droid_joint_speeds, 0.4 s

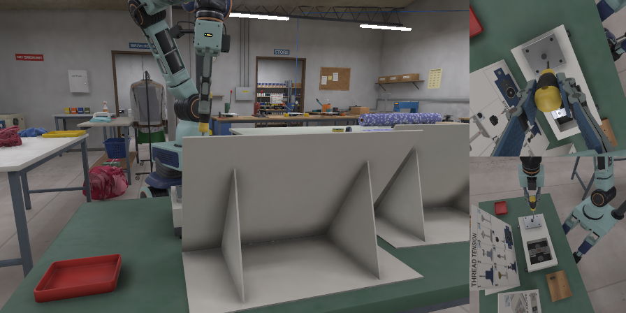R joints 93 29 89 97 -33 86 129, 390 -215 305, -5 -6 -100, -78 63 0, 31. Torso joints 359. Base. Camera 960 -654 318, -71 68 -20, 69 72 0

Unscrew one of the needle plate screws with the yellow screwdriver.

[-0.53, -0.19, -0.16, 0.05, 0.27, -0.17, 0.91, 1.00, -0.003, 0.000, 0.000, 0.000]
